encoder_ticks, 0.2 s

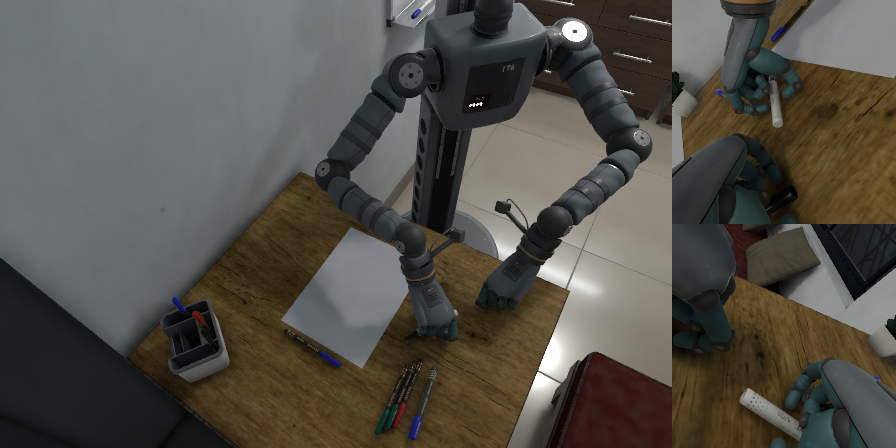R joints 35 50 -38 97 47 -61 18, 510 -239 746, 1 -1 -100, 97 23 1, 18, tips 17 23 107, 18 68 107, 6 44 68, -10 43 59, -22 41 54. L joints 69 13 -84 78 67 -49 3, 479 -95 748, 2 1 -100, -46 89 0, 18, tips 17 -23 106, 17 -70 107, 6 -43 69, -10 -41 60, -22 -40 54. Torso joints 623. Camera 885 -458 1656, -61 6 -79, 20 98 -8
2441,2620,1614,3156,2578,1350,2257,18,17,23,107,18,68,107,6,44,68,-10,43,59,-22,41,54,2830,2193,1090,2931,2808,1487,2078,18,17,-23,106,17,-70,107,6,-43,69,-10,-41,60,-22,-40,54,623

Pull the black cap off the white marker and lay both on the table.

2441,2620,1614,3156,2577,1351,2257,17,17,24,107,17,70,108,6,44,74,-10,40,65,-21,39,59,2830,2193,1090,2931,2808,1487,2078,17,17,-24,106,17,-70,107,6,-43,73,-10,-41,65,-21,-40,58,623
